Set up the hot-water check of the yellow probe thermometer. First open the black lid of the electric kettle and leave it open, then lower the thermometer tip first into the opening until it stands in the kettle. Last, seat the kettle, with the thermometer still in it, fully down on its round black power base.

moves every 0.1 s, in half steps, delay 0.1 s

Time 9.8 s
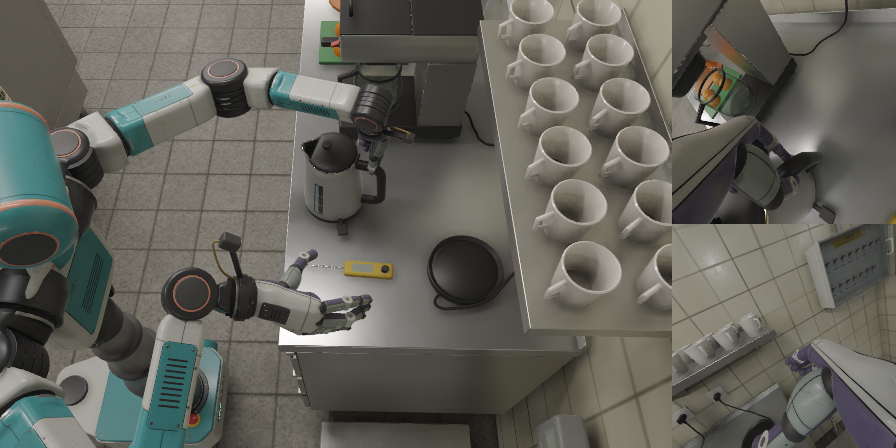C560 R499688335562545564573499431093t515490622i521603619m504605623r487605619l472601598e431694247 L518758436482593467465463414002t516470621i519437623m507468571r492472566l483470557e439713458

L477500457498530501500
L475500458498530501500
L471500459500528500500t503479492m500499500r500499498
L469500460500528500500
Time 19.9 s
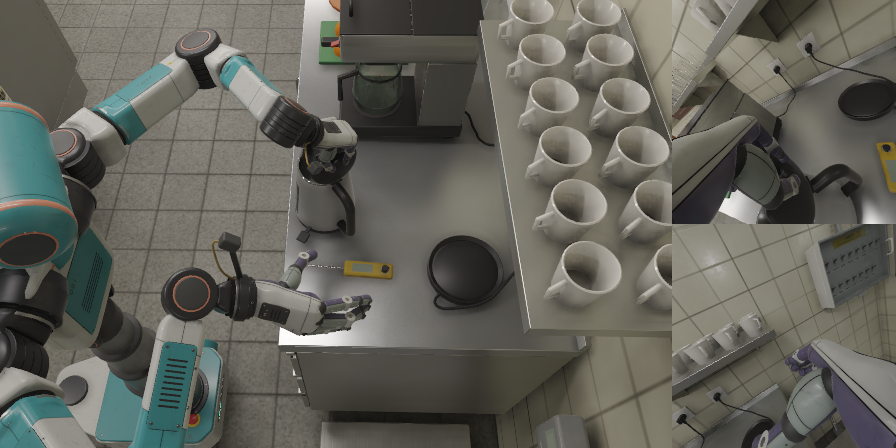C560 R499688335562545564573499431093t515490622i521603619m504605623r487605619l472601598e431694247 L499734423499600505415501447003t516471622i516438622m507468570r492471564l483469557e427705470

Lt500491497i500504499
Lt500496499i500502500m500499500r500500499l500500501
Lt500501500i500501500m500500498l500500498
Li500499500m500500497
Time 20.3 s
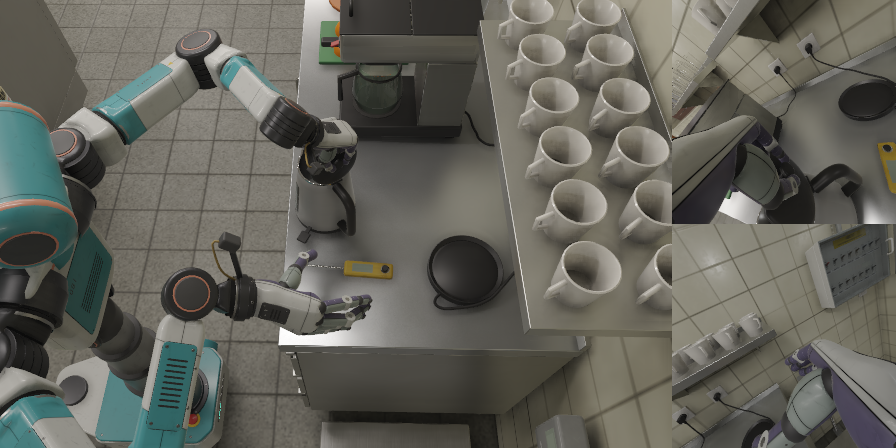C560 R499688335562545564573499431093t515490622i521603619m504605623r487605619l472601598e431694247 L499734423499600505415502447004t516471622i516437622m507467574r492471567l483469559e427705470

Lt500501500
Li500499500
Lt500501500i499498500
Lt500505500i499495501m500500501l500500501
Lt500508500i500491501m500498505r500500504l500500502
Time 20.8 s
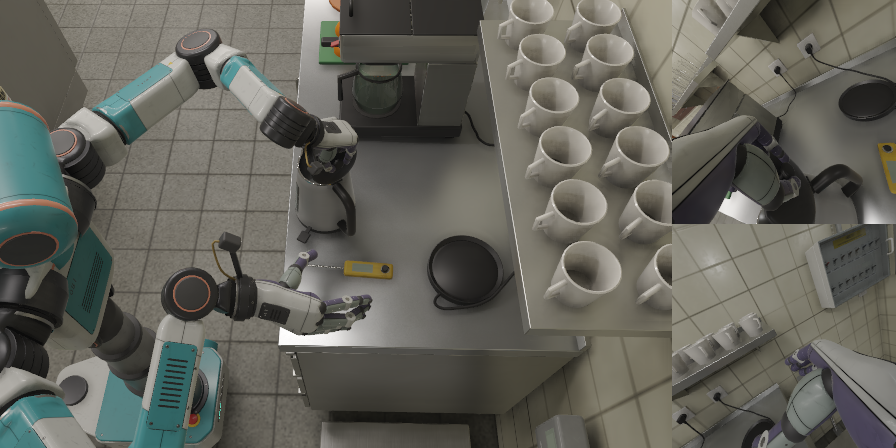C560 R499688335562545564573499431093t515490622i521603619m504605623r487605619l472601598e431694247 L499733423499600505415502447006t516473622i515436622m507467572r492471566l483469557e427705470

Lt500509499i500489500m500498510r500501506l500500509
Lt500510500i500488500m500499506r499498509l500500506
Lt500510500i500488500m499499504r499498507l499499508
Lt500511500i500489499m499499503r499498505l499499506
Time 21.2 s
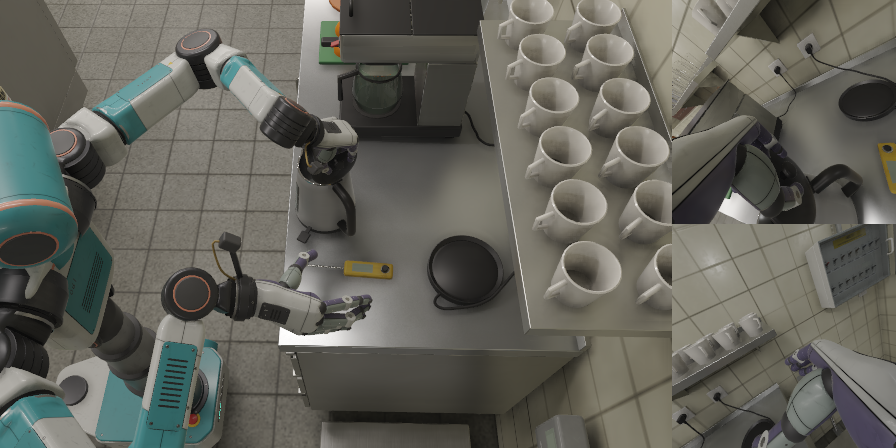C560 R499688335562545564573499431093t515490622i521603619m504605623r487605619l472601598e431694247 L499733423499600505415502447023t516483622i515424623m507466580r492471572l483469564e427705470

Lt500511500i500489499l500499506
Lt499511500i500489498m500499503l500499502
Lm500499503l500499502
Lm500499504
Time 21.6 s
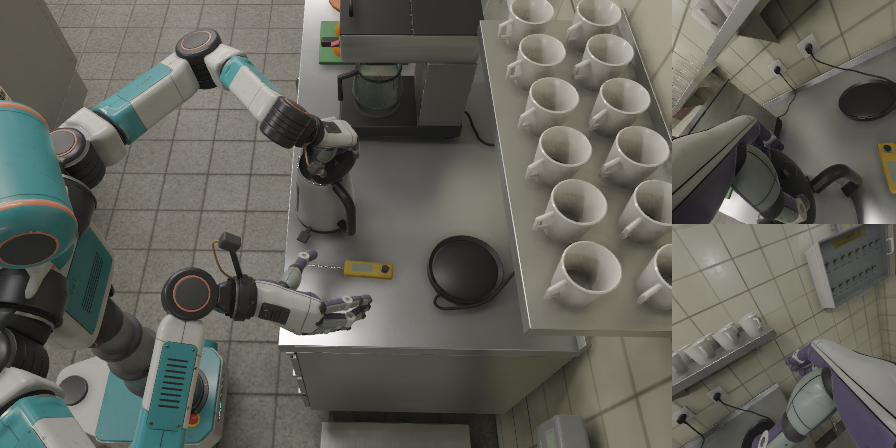C560 R499688335562545564573499431093t515490622i521603619m504605623r487605619l472601598e431694247 L499733423499600505415502447044t515496622i515410622m506465583r491469578l482468569e427705470

hold
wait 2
L500498500
L500496500
hold
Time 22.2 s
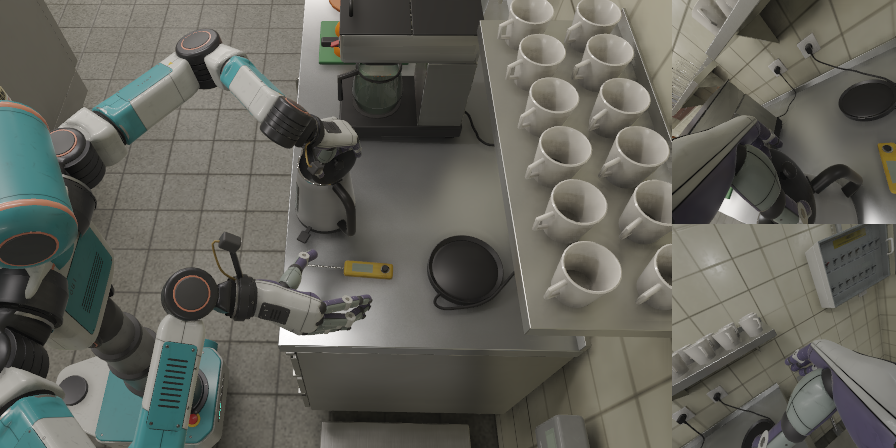C560 R499688335562545564573499431093t515490622i521603619m504605623r487605619l472601598e431694247 L499733423499600505415502447050t515500622i515406621m506464587r491469578l482468570e427704470

L499494498
L499488496
L502478493
L507468489498500501500
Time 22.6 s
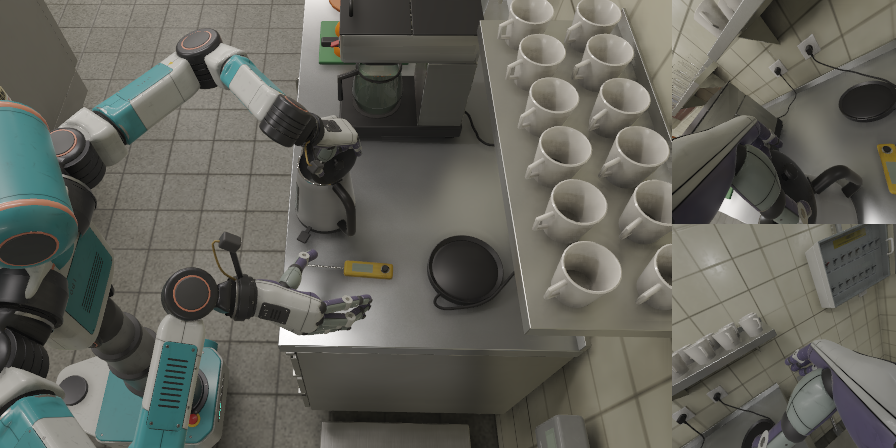C560 R499688335562545564573499431093t515490622i521603619m504605623r487605619l472601598e431694247 L499731423499600505415502447050t515500622i515406621m506464587r491469578l482468570e427704470

L515470482497496503500
L527484474498488505500
L542510462498480507500e551490446
L556540453497474510500e557488433
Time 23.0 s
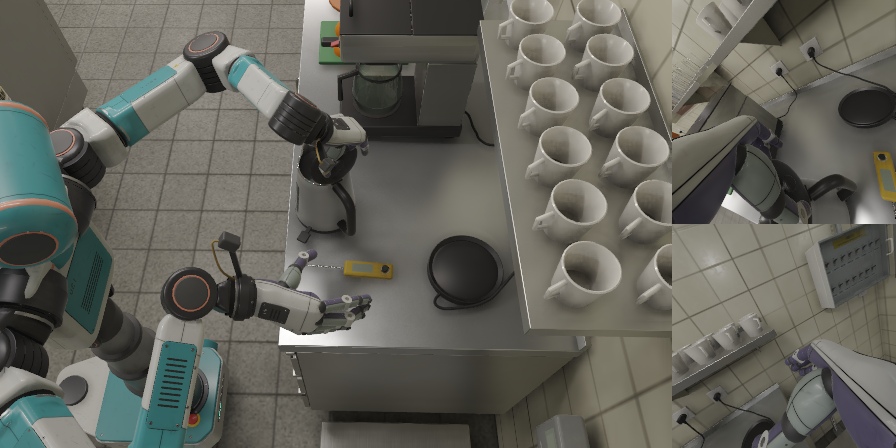C560 R498688335562545564573499431093t515490622i521603619m504605623r487605619l472601598e431694247 L505728417495600503420497440050t515500622i515406621m506464587r491469578l482468570e436701462

L559560450497468510500e558502425
L557570451500464506500e558518416
L552580450503464503500e551528415
L544586451508466497500
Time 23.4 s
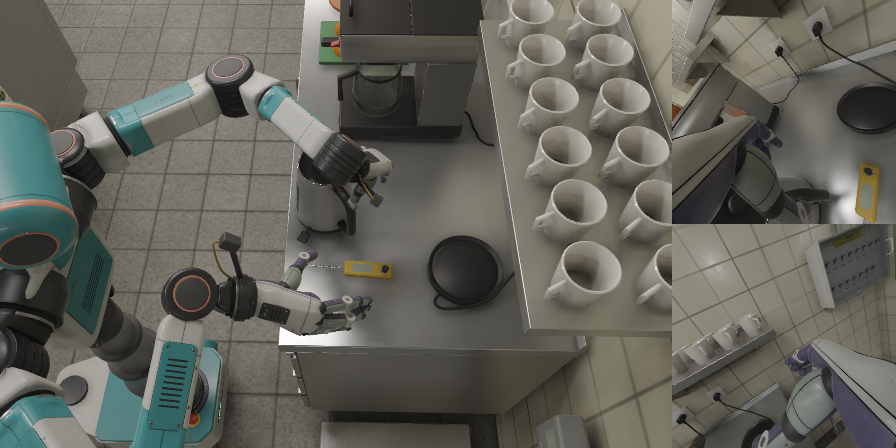C560 R499688335562545564573499431093t515490622i521603619m504605623r487605619l472601598e431694247 L517743405488599500438493422050t515500622i515406621m506464587r491469578l482468570e448704444

L533588455509466495500
L524586460508464493500
L517580469506464492500
L507572477503464490500
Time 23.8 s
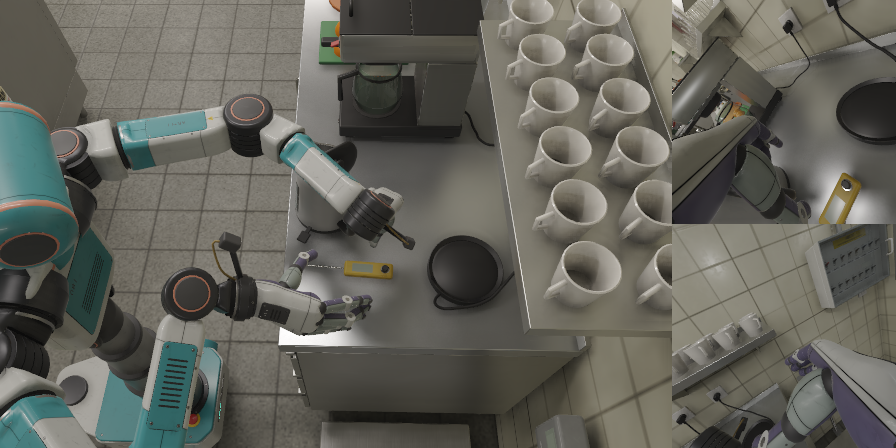C560 R499688335562545564573499431093t515490622i521603619m504605623r487605619l472601598e431694247 L523759397491600503458499409050t515500622i515406621m506464587r491469578l482468570e454711430

L502564480500464489500
L499558484497466492500e503528459
L498550488498472494500
L499538490498480494500
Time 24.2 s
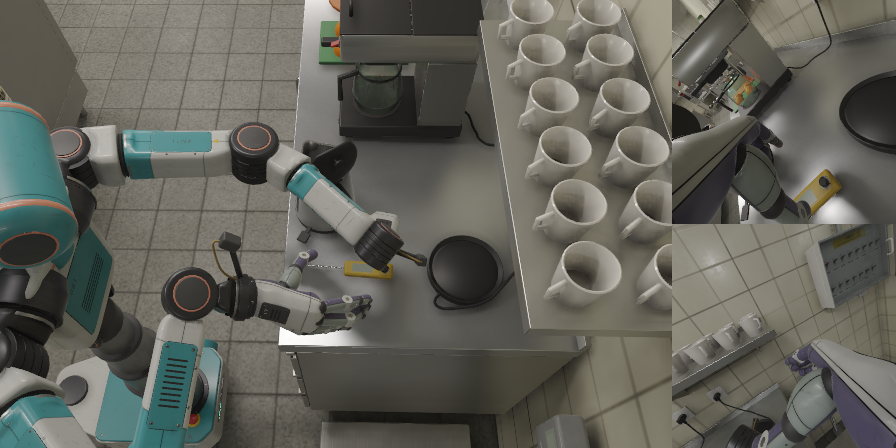C560 R499688335562545564573499431093t515490622i521603619m504605623r487605619l472601598e431694247 L524773393496600501483500401050t515500622i515406621m506464587r491469578l482468570e455719418

L499524492499490496500
L499512498499496498500
L499504498
hold
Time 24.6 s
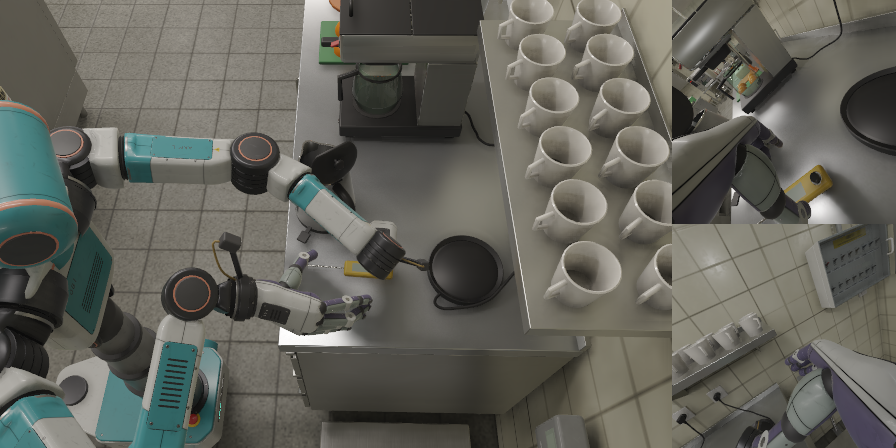C560 R499688335562545564573499431093t515490622i521603619m504605623r487605619l472601598e431694247 L524778392498600500491500400050t515500622i515406621m506464587r491469578l482468570e455722415

hold
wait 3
L498498501
hold
hold
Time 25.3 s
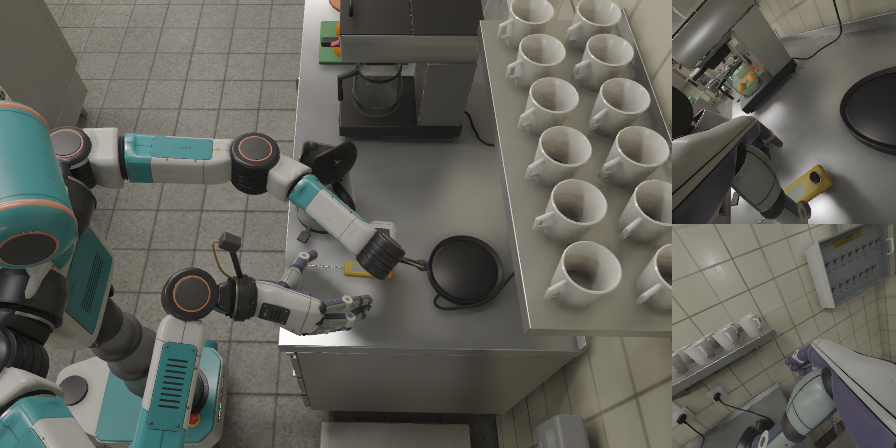C560 R499688335562545564573499431093t515490622i521603619m504605623r487605619l472601598e431694247 L524778392499600500490500400050t515500622i515406621m506464587r491469578l482468570e455722415

L498510501t500499500i500502501
L498526501t501495500i500505501
L498546501t501492500
L498558501500498500500t500496500i500505501
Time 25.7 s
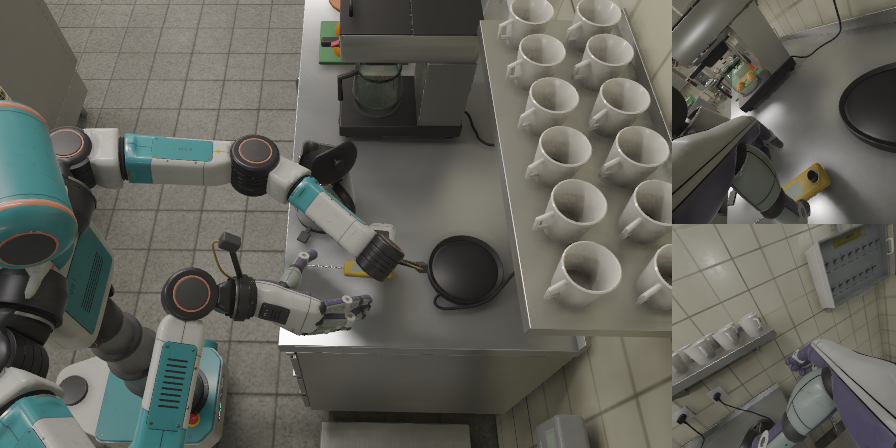C560 R499688335562545564573499431093t515490622i521603619m504605623r487605619l472601598e431694247 L524784392498600500490500400044t515496622i515410622m506464587r491469578l482468570e455725414

L498560501t500497500i500504501
L498556501t500498500i500504501
L498546501
L498534501t500498500
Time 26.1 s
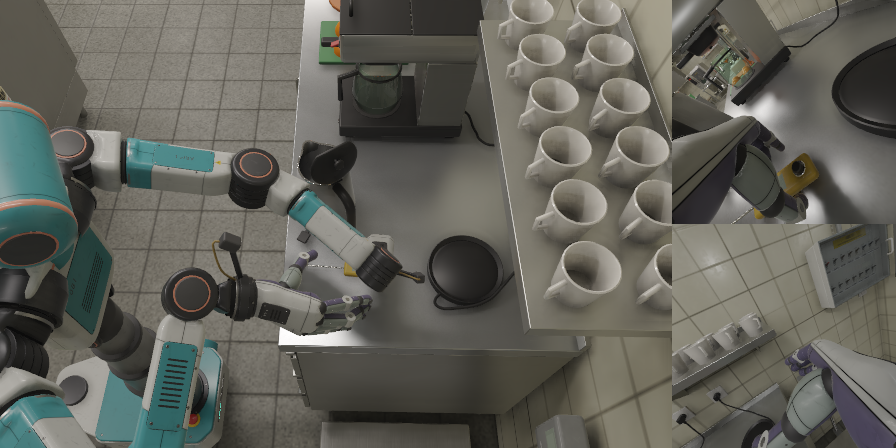C560 R499688335562545564573499431093t515490622i521603619m504605623r487605619l472601598e431694247 L523796392498600500491500400039t515493622i516414623m506464587r491469578l482468570e454731410

L498522501t500498500
L498514501t500496500i500507501m500500499r500500499l501500500
Lt500501500i499500500m500500501r500499500
Lt499500500i500501500m500500501r500500499
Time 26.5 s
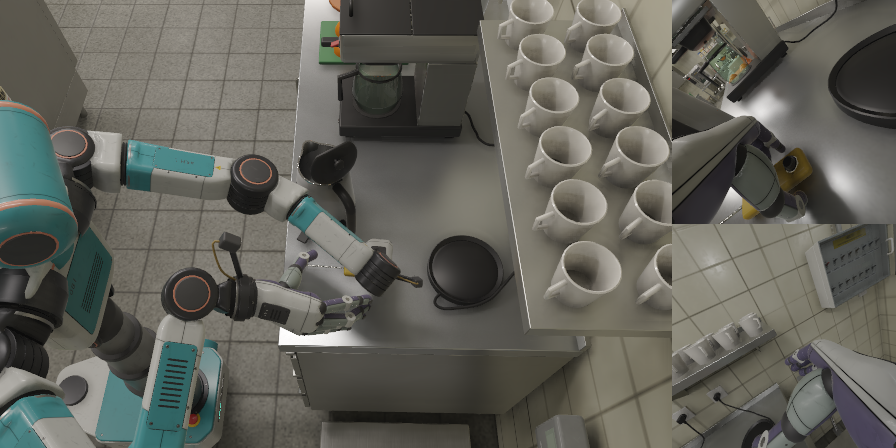C560 R499688335562545564573499431093t515490622i521603619m504605623r487605619l472601598e431694247 L523800392499600500491500400034t515490622i515418623m506464586r491469578l482468570e453733409

Lt500501500i500496500r500500499l500500501
Li500498500r500501500
Lt500499500i499502500
Lt500495500i500506500
Lt500492500i500509500r500500499
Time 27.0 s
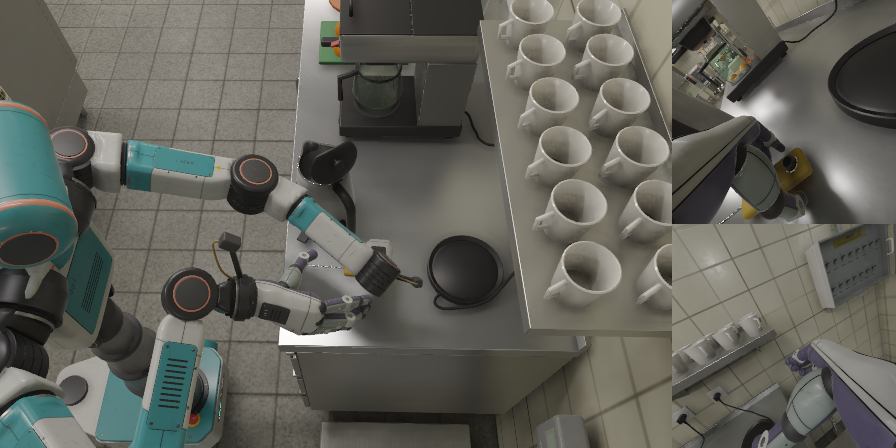C560 R499688335562545564573499431093t515490622i521603619m504605623r487605619l472601598e431694247 L523800392499600500491500400035t515490622i515417623m506464587r491469579l482468570e453733409

Lt500489500i500510500
Li500511500
Lt500494500i500511500
Lt500503500i500502500
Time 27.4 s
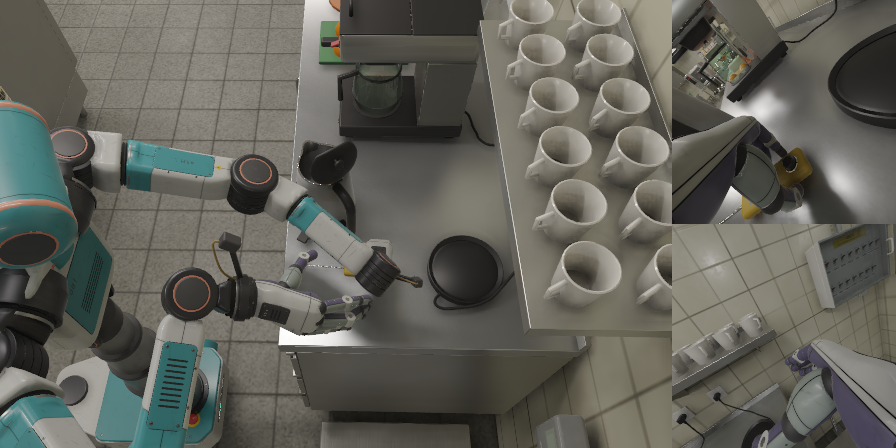C560 R499688335562545564573499431093t515490622i521603619m504605623r487605619l472601598e431694247 L523800392499600500491500400020t515481622i515427623m506464587r491469578l482468570e453733409

Lt500501499i500505499m500501498r500500498l501500499
Lt501498498i501505499m500502496r500501496l501501497
Lt501492498i501508499m500502496r500501496l502501496
Li501508499m500502496r500501496l502501496
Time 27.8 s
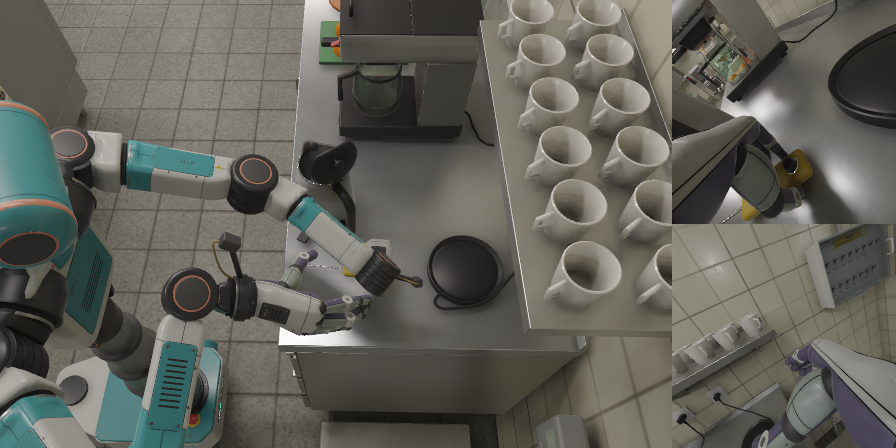C560 R499688335562545564573499431093t515490622i521603619m504605623r487605619l472601598e431694247 L523800392499600500491500400020t515483622i515431623m506465585r491469576l482469568e453733409

Lm500502496r500501496l501500496
Lt500494499m500502496r500501496l501500497
L497492499m500501496r500501496l501500498
L494482500501500496500e503488522
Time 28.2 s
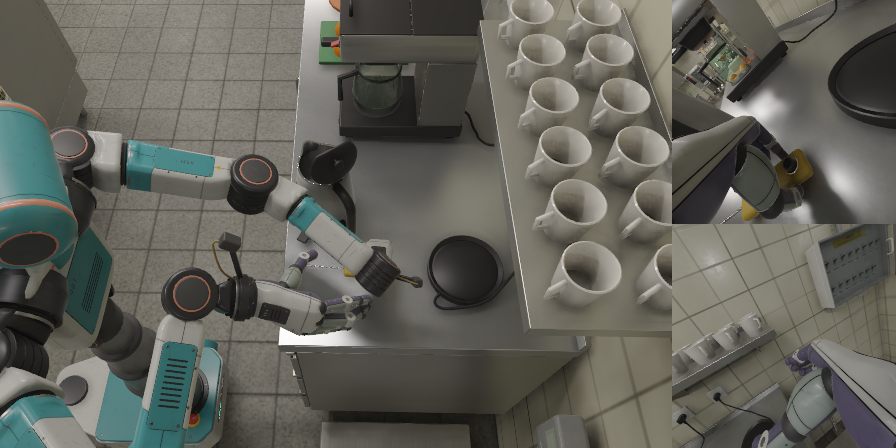C560 R499688335562545564573499431093t515490622i521603619m504605623r487605619l472601598e431694247 L523800392499600500491500400018t515483622i515432623m506467580r492471572l483469563e453733409

L488464502501500491500m500500497r500500497l500500499
L480450505500500487500
L475436502497500484500
L473428503498500482500m500500498r500500497
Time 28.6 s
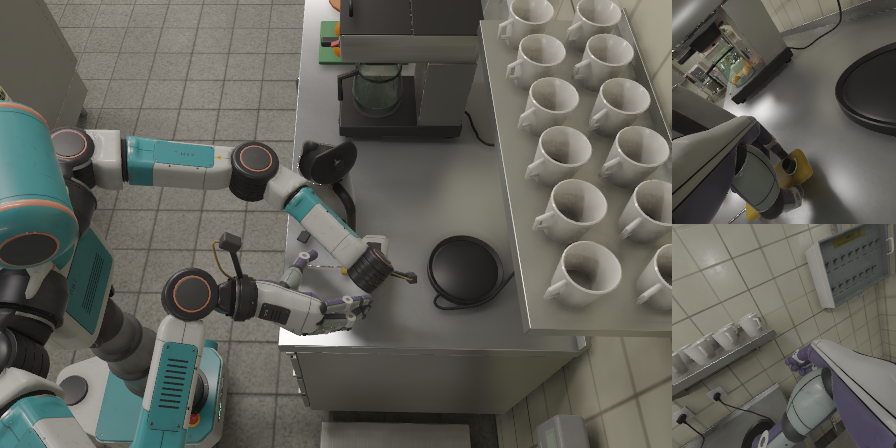C560 R499688335562545564573499431093t515490622i521603619m504605623r487605619l472601598e431694247 L521793393505600500491501400018t515483622i515432623m506467577r492471570l483469562e453730417

L473426503498500482500
L473428501498500482500
L473428501498500482500e495470540
L475426502500498481500
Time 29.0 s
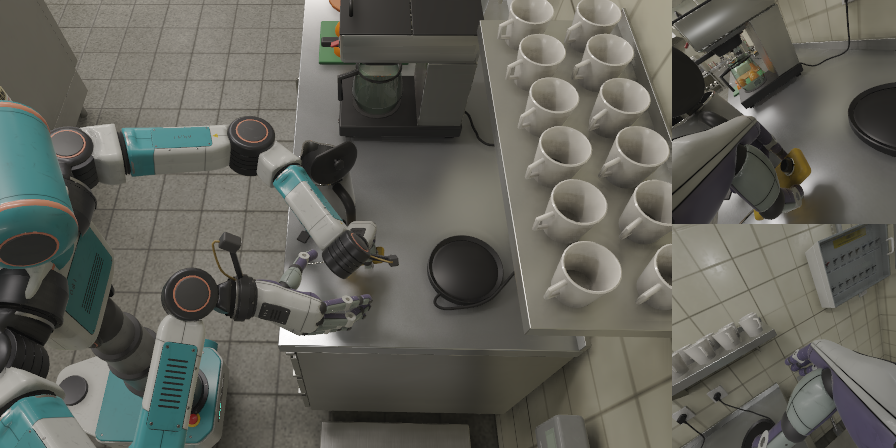C560 R499688335562545564573499431093t515490622i521603619m504605623r487605619l472601598e431694247 L515775393521598498491500400018t515483622i515432623m506467575r492471569l483469561e451724433

L473426503500498481500
L473428501498500482500e494464532
L473428503498502482500e496442531
L473428503499502484500e493436530
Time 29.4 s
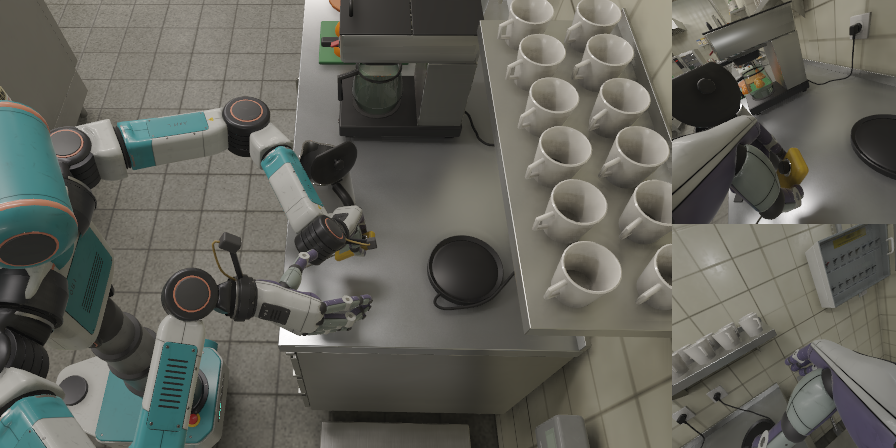C560 R499688335562545564573499431093t515490622i521603619m504605623r487605619l472601598e431694247 L511761393534594497491500400018t515483622i515432623m506467575r492471569l483469561e450719438

L470430506497506486500e488448532
L467434509498512488500e483456536
L465440514498522494500e474456547
L462442520497530499500t501493499e463446557
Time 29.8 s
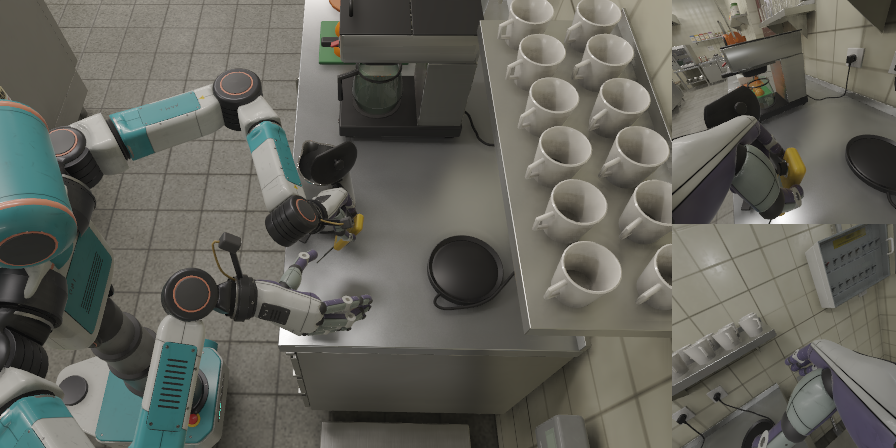C560 R499688335562545564573499431093t515490622i521603619m504605623r487605619l472601598e431694247 L504745395545589493484500401018t515483622i515432623m506467575r492471568l483469561e445705449

L457444523498534501500e454452563
L455444524499536503500
L457446523497538503500
L459446523497538503500
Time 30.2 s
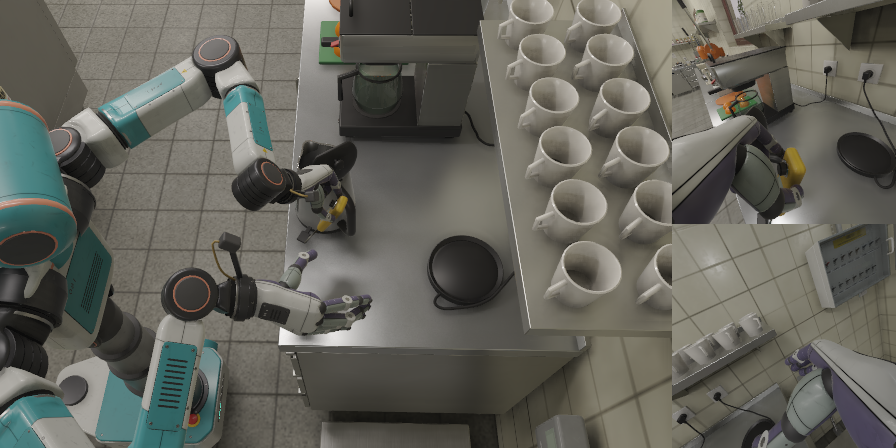C560 R498688335562545564573499431093t515490622i521603619m504605623r487605619l472601598e431694247 L496734399542589482462499407018t515483622i515432623m506467575r492471568l483469561e437698460

L459446523499538503500
L459444523499538503500
L457446523497538503500
L458446525497538503500
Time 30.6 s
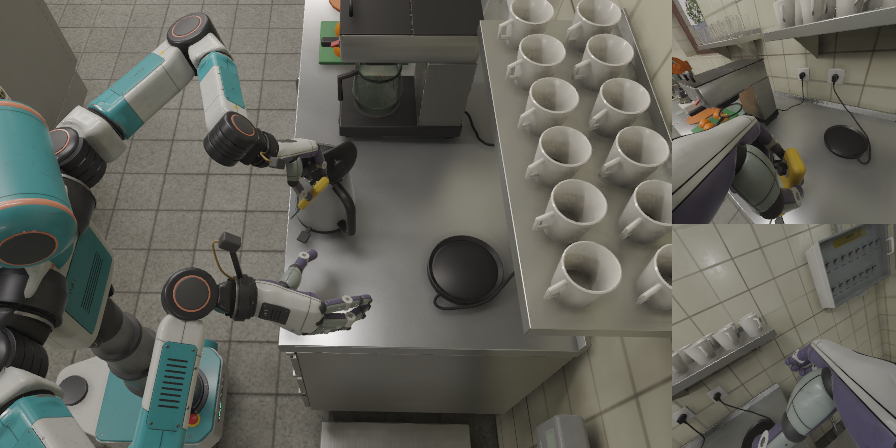C560 R499688335562545564573499431093t515490622i521603619m504605623r487605619l472601598e431694247 L487722403533589470437497422018t515483622i515432623m506467575r492471568l483469561e424695472

L460446525497538503500
L461446522498538501500
L463450521498538501500
L467456522496538501500
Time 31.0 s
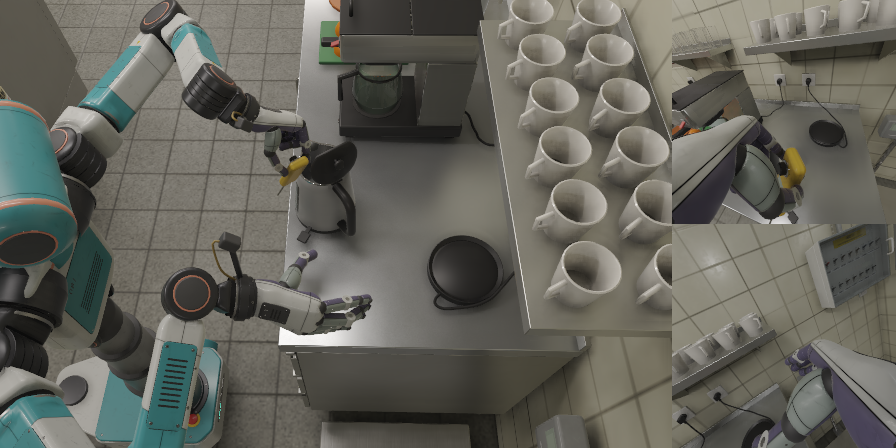C560 R499688335562545564573499431093t515490622i521603619m504605623r487605619l472601598e431694247 L476710409520589459416495446018t515483622i515432623m506467575r492471568l483469561e405695483

L478466522495536498500t502494499i500507499
L487476524496536495500
L493484523495538493500
L497488522493538492500
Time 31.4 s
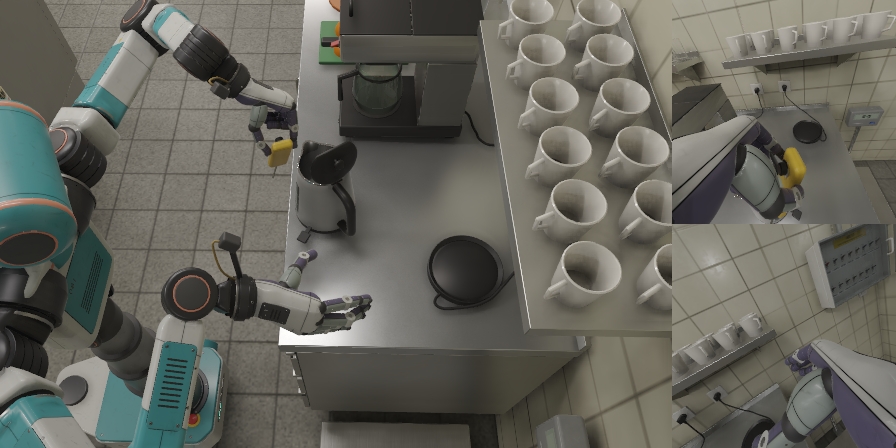C560 R499688335562545564573499431093t515490622i521603619m504605623r487605619l472601598e431694247 L472704413511588453405495469018t516483622i515432623m506467575r492471568l483469561e397697486

L499490522493536492500
L501490521495536491500
L501492521495536491500t500493499
L499492522493536492500
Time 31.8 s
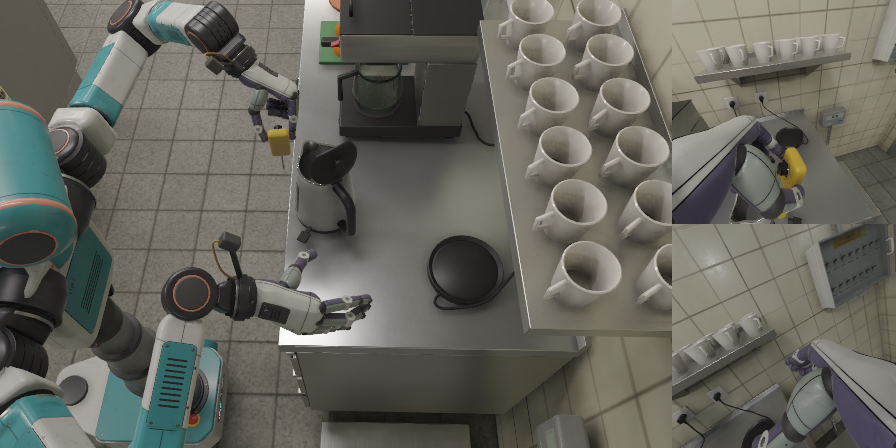C560 R499688335562545564573499431093t515490622i521603619m504605623r487605619l472601598e431694247 L471701418501585447400501500018t516483622i515432623m506467575r492471568l483469561e388700489

L499492522493536492500
L499490522495536491500
L501490521495538491500
L500492519495534493500
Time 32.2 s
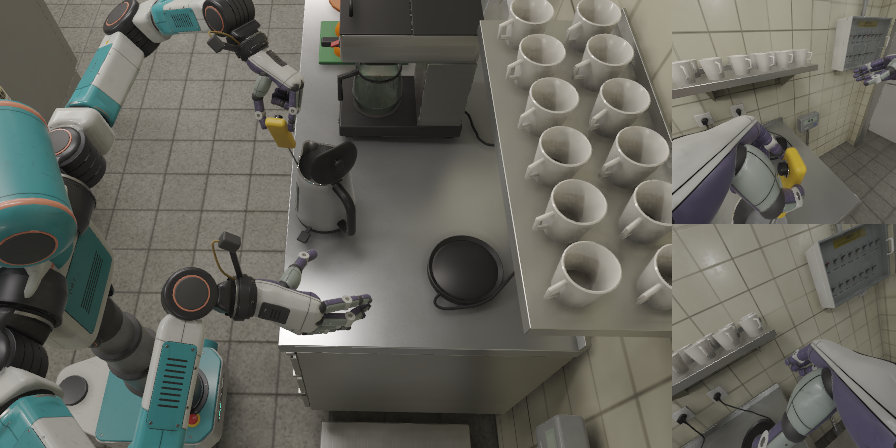C560 R499688335562545564573499431093t515490622i521603619m504605623r487605619l472601598e431694247 L471699422491583444404508527018t516483622i515432623m506467575r492471568l483469561e388701489

L500496511496520495500
L499498503499508498500
hold
hold
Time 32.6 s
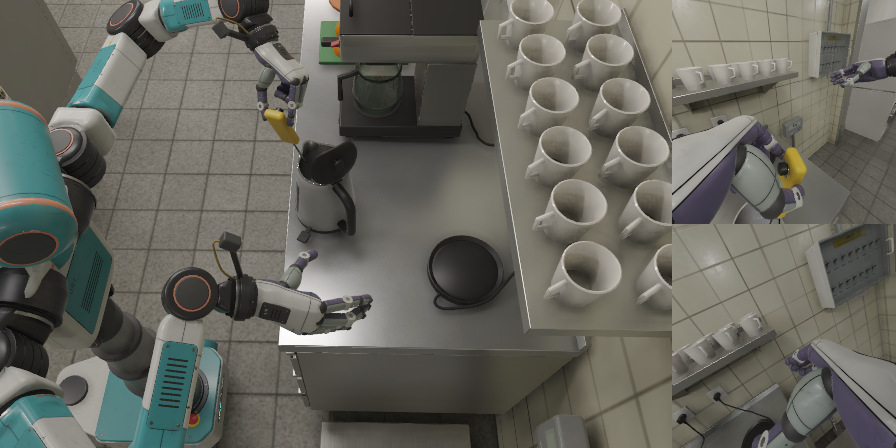C560 R499688335562545564573499431093t515490622i521603619m504605623r487605619l472601598e431694247 L471698424486582444409511539018t516483622i515432623m506467575r492471568l483469561e389701489

Lt499493499i501507499
hold
hold
hold
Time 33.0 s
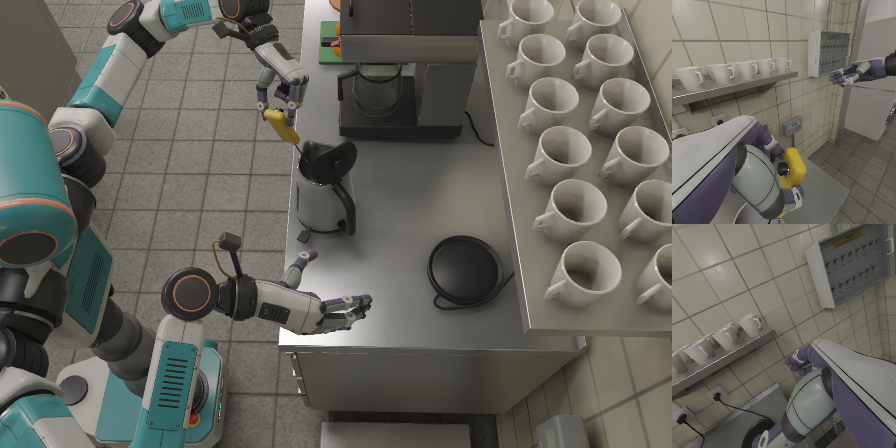C560 R499688335562545564573499431093t515490622i521603619m504605623r487605619l472601598e431694247 L471699424486582444409511539018t515483622i515432623m506467575r492471568l483469561e389701489

hold
L499496509497516497500
L500492517495530493500
L502492518495532493500
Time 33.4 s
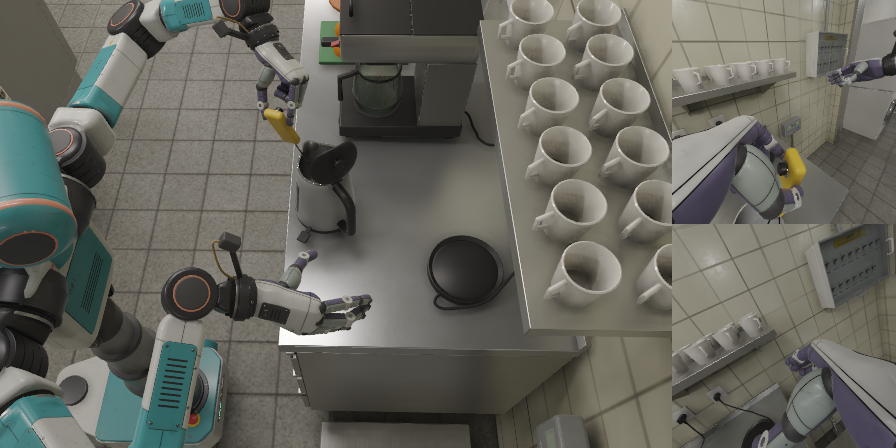C560 R498688335562545564573499431093t515490622i521603619m504605623r487605619l472601598e431694247 L471698425484581444411512543018t514483622i515432623m506467575r492471568l483469561e390701489

L501494515495528493500
L499494509496520495500
L498496505497512499500
L499498503
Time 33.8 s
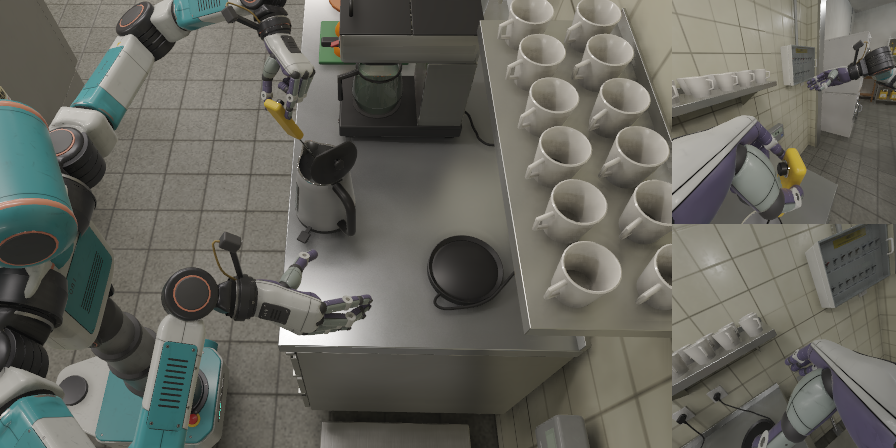C560 R499688335562545564573499431093t515490622i521603619m504605623r487605619l472601598e431694247 L471697428477581446422518560018t514483622i515432623m506467575r492471568l483469561e394701488

L500498500500502500500
hold
L498498501t502494500
L498502501t502488499i501510499m500500501r500500499
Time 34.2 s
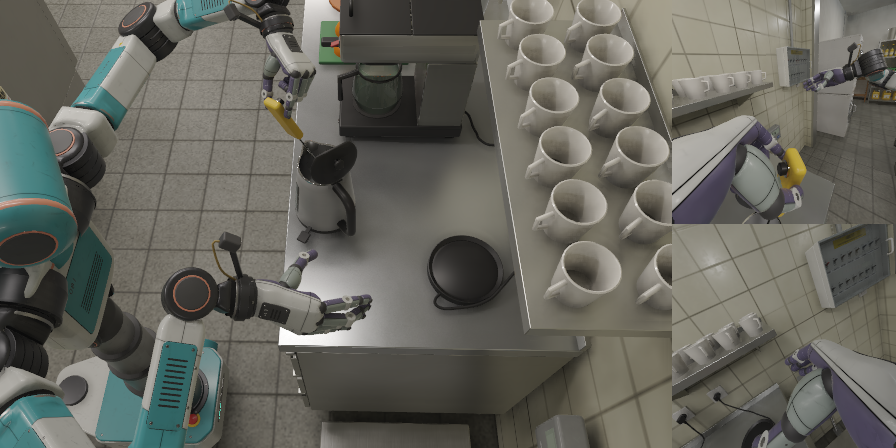C560 R499688335562545564573499431093t515490622i521603619m504605623r487605619l472601598e431694247 L471697429475580446424518562018t514483622i515432623m506467575r492471568l483469561e395701487

L503514501t503476494i503521495
L508532504501498502500t504464488i506533489m501500500r500500498l501500500
L515560507503498501500t504461485i507538486m500500497r500500496l501500498
L523586511503498503500t504461485i507539485m500500496l501500497
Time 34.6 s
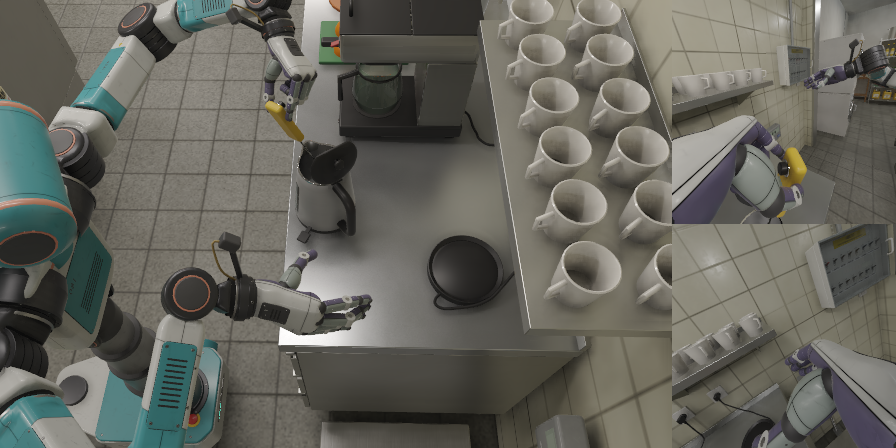C560 R499688335562545564573499431093t515490622i521603619m504605623r487605619l472601598e431694247 L472700429475580446423518562016t515482622i515433623m507467576r492471568l483469561e395702487

L525600512503498503500m500500496r500500496
L527604512503498503500
L525606512m500500498r499500497l501500499e504512501
L524604513501498502500
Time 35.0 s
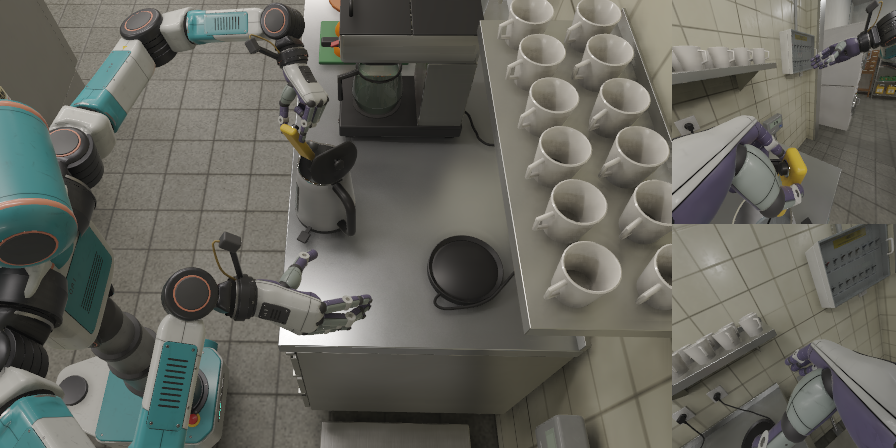C560 R499688335562545564573499431093t515490622i521603619m504605623r487605619l472601598e431694247 L477721431474581447422514561016t515482622i516433623m507467571r492471565l483469558e395706488

L521592512
L515580507
L508558504501500497500
L498538501503500497500
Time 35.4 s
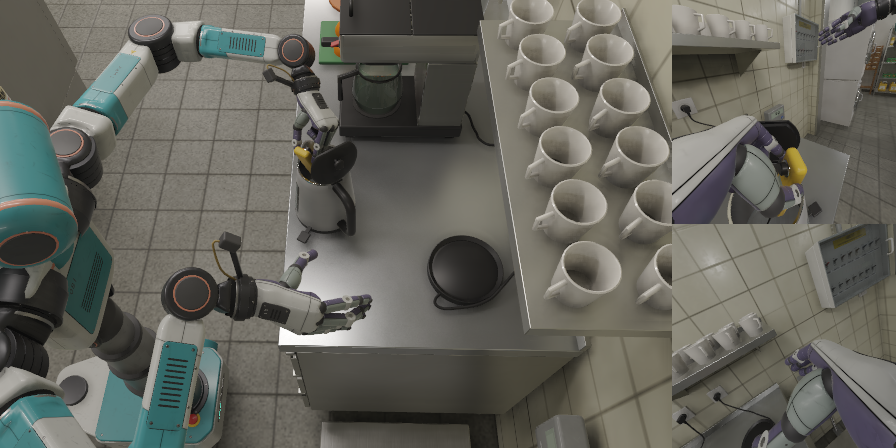C560 R499688335562545564573499431093t515490622i521603619m504605623r487605619l472601598e431694247 L482742434473581447422514560016t515481622i516433623m507467570r492471564l483470557e397709487

L496522499
L497512499501500497500
hold
hold
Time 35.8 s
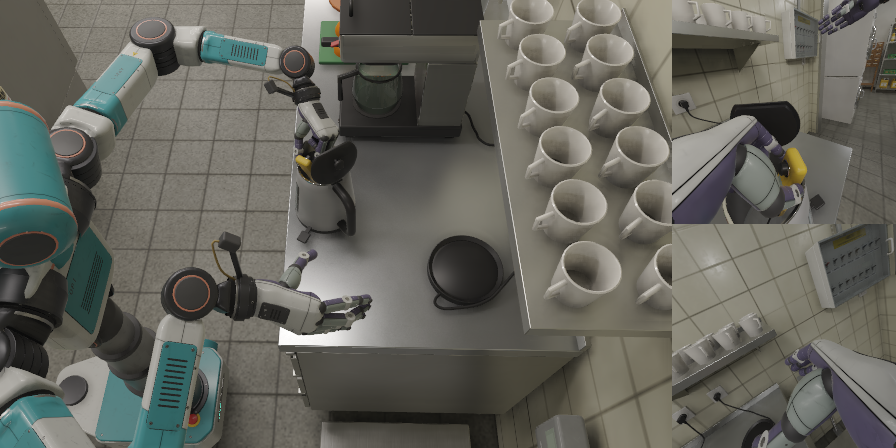C560 R499688335562545564573499431093t515490622i521603619m504605623r487605619l472601598e431694247 L482748434475582448422514561016t515481622i516433623m507467570r492471564l483470557e397710487

L498498501
hold
R498500501 Lt503470490i505530490r500500499l500499500
R500508506500496500500 Lt501489498i501510498l501500500
R501520516499492503500 Lt500501500i501500500r500500501l500501500
R506538530499484504500 L500498500i501500500r500500501l500501500
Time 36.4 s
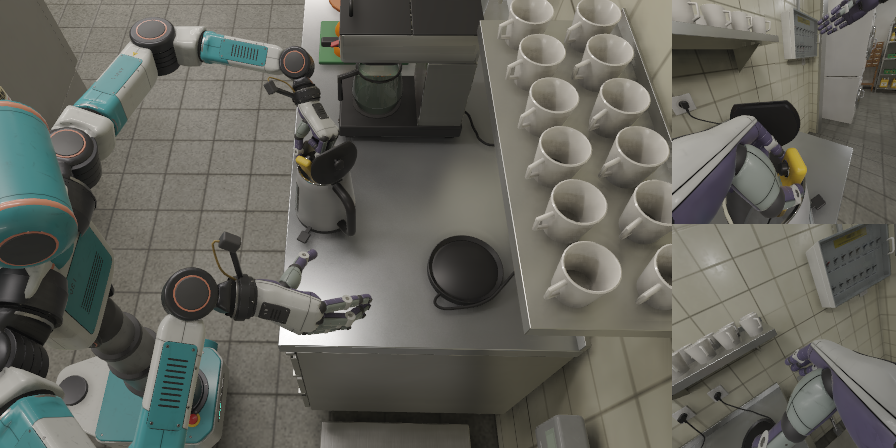C560 R499690336560546565574499433093t515490622i521603619m504605623r487605619l472601598e431695247 L482749434475582448422515561017t515482622i515432623m507467570r492471564l483469556e396711487

R509556545498476505500 Lt500501500i501500500r499500500
R511572556498470505500 L500496500i500499500r500500499
R512578564498466507500 L498494501t500502499i499497500
R513582567496464506500 L499490504t500504499i499492500m500500504r500500503l500499504
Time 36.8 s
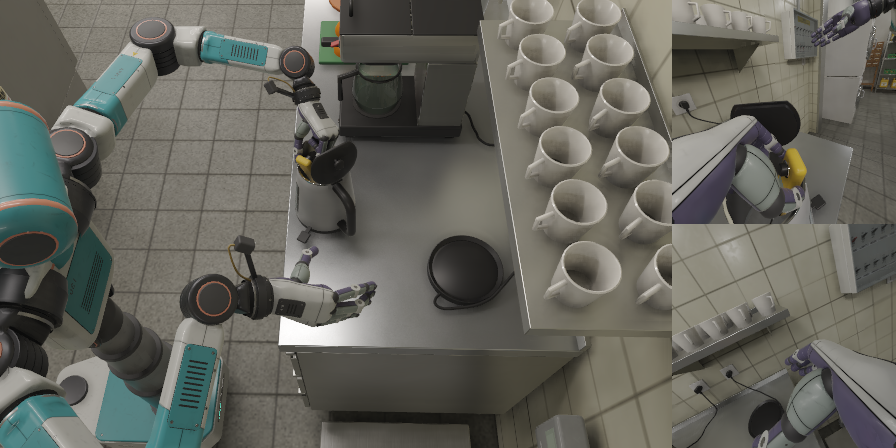C560 R500701345548549573584501445093t515490622i521603619m504605623r487605619l472602598e433700249 L482748434475582448422514561020t515485623i516431623m507467570r492471564l482470556e396710487

R516582571495462504500 L501484508t500505500i499489500m500499506r500501506l501499505
R519578574497462503500 L500470513t500506500i500489500m500498511r499499509l500499510
R524576574498462501500e525530536 L498458520t500505500i500491500m500498507l500499505
R524576574497464499500e527526541 L495448529502500499500t500502500m499497505
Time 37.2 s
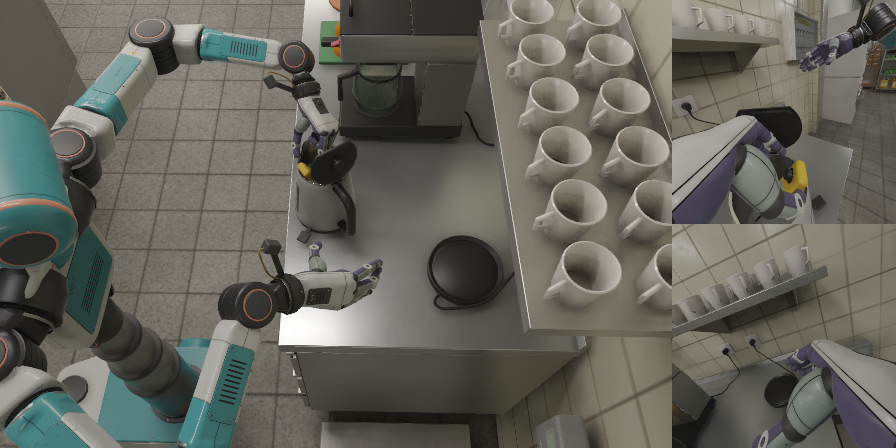C560 R504721363521553582596503474093t515490622i521603619m504605623r487605619l472602598e439710256 L482743436475582448422515561033t515490622i515418623m507466579r492471572l482469564e396709487

R524572574499464498500e529524547 L492446537t500499500i500498500m499499503r500499503l500499502
R522570571504468499500e527526548 L482456546504502499500m500499503r500499503l500499504
R518566564511472500500 L474472558506504498500r500498504l500499505
R511564556520476504500 L460488573508506497500m500499502l500499504
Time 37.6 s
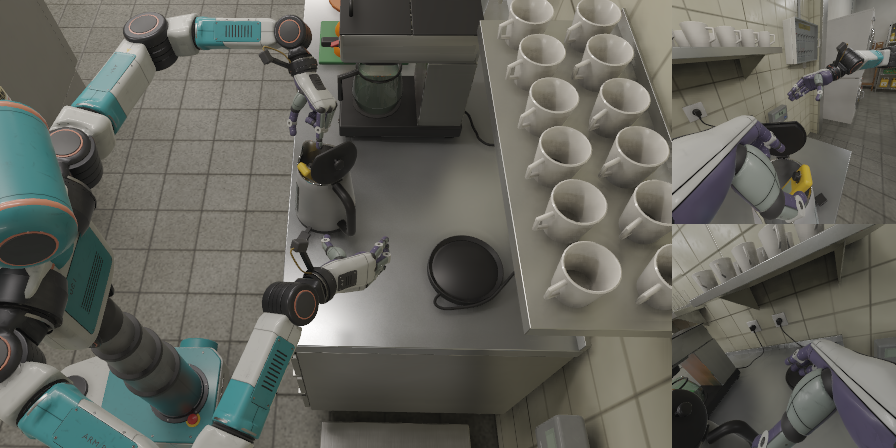C560 R508737379499552586600502500093t515490622i521603619m504605623r487605619l472602598e445716267 L479733445475583450422514562036t515490622i515415623m506464583r491470576l482468567e393707488

R508562548529480505500 L452500580509506497500m500500502
R507560544532484506500 L446508582508504499500
R507558544534486507500 L442514584504502501500m500500502
R511556543534488507500e529472570 L439518585500500500500
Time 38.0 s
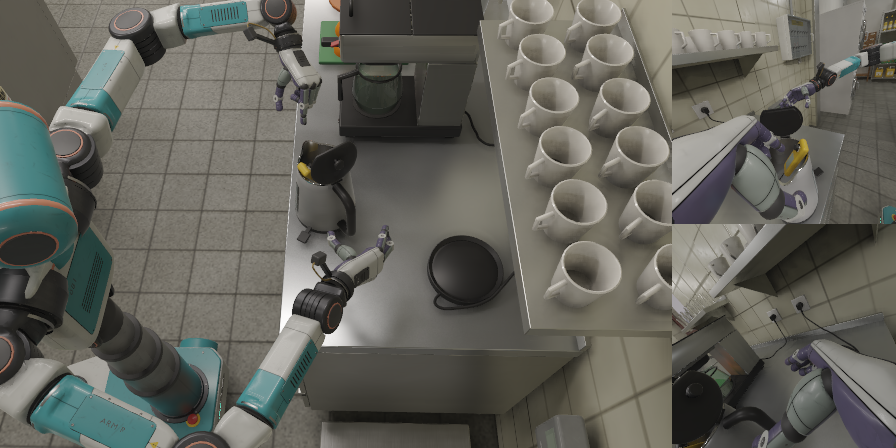C560 R509748389485535592599505514093t515490622i521603619m504605623r487605619l472602598e448721273 L470734461475586456425512565036t515490622i515415623m507464585r491468578l482467570e386706490

R512554540534488507500e524504581 L435522582496496501500
R506554540532486508500e517538585 L434524578494492502500
R505552539530486507500e506554583 L437522575492492503500
R503540533523490505500 L443520567492494503500
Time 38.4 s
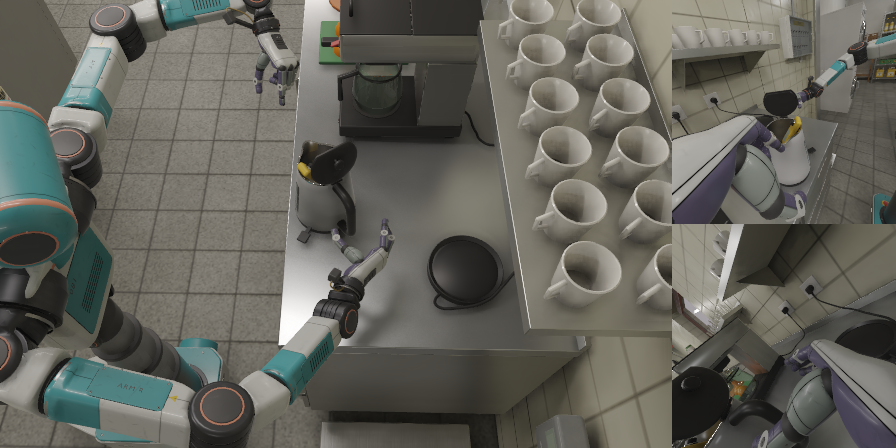C560 R510760398474510596596505526093t515490622i521603619m504605623r487605619l472602598e453720290 L456738479477585453423513562035t515490622i515415623m507464586r491468578l482467570e375704491

R500530523514494504500 L451518555492494503500
R500516513507498502500 L466512537
L478506522498498501500
R501502502 L491504510
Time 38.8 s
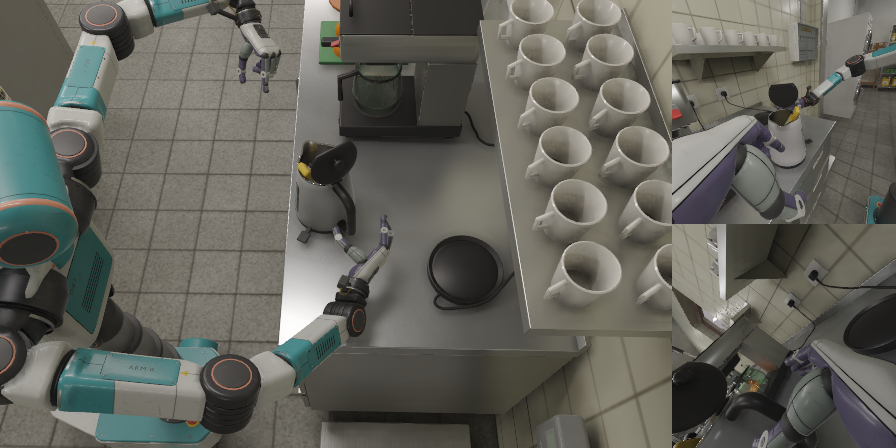C560 R511767404468498595595504532093t515490622i521603619m504605623r487605619l472602598e453729302 L446742491478582448420515558035t515490622i515415623m507464586r491468578l482467570e371703491

hold
hold
hold
hold
